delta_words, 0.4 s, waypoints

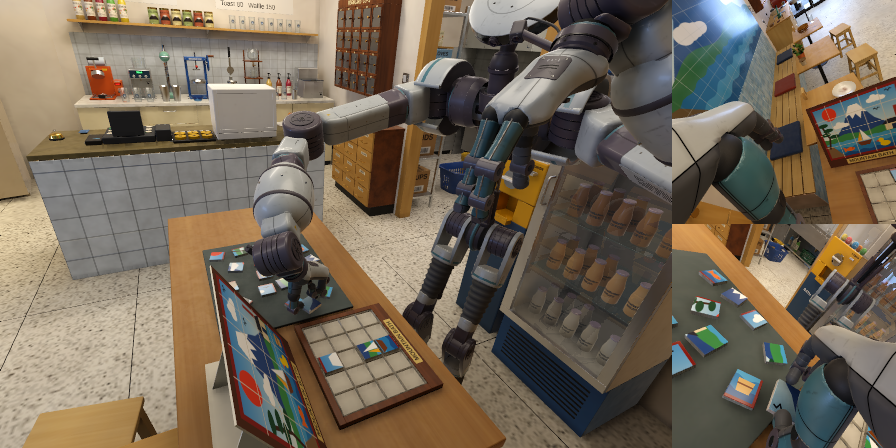R -41 618 713, -1 100 1, 66 -1 75, 23, tips 24 28 134, 25 87 135, 9 55 79. L 219 161 422, 0 100 0, 75 0 66, 119, tips 22 14 152, 30 -130 154, 6 -130 154. Base. Camera 666, 2 47 88, 100 -5 0

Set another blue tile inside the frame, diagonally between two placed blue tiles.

R right 72 down 10 near 76 cw 20 close 15t501513496i502487495m500500500 L right 0 tipaway 0 B500500500
